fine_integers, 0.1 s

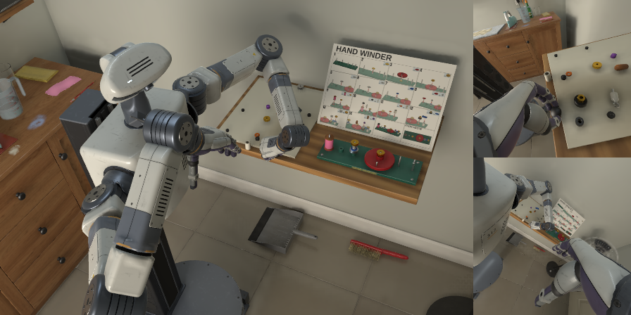R 299 -118 458, -1 0 -100, 18 98 0, 96, tips 15 -12 123, 21 106 124, 4 106 125, -13 107 122, -28 104 102. L 276 391 20, 4 41 -91, 100 5 7, 18, tips 15 -29 124, 24 -62 125, 6 -62 125, -10 -41 61, -21 -40 55. Base. Camera 680 -744 1186, -32 64 -70, 93 36 -9
29896,-11812,45780,-2903,-31215,32,9600,1497,-1203,12307,2108,10565,12424,398,10633,12532,-1252,10668,12163,-2812,10436,10222,27570,39060,2002,-19433,-20736,-4848,1784,1522,-2934,12404,2359,-6225,12501,602,-6211,12472,-968,-4068,6052,-2106,-3993,5488,0,0,0

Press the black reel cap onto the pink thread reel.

29909,-11795,45778,-2903,-31213,34,9600,1492,-1200,12307,2112,10562,12425,393,10631,12533,-1256,10666,12164,-2815,10434,10224,27582,39083,1957,-19433,-20737,-4844,296,1651,-4853,11790,2216,-5268,12178,560,-5346,12104,-969,-4122,5777,-2086,-4007,5364,0,2,3
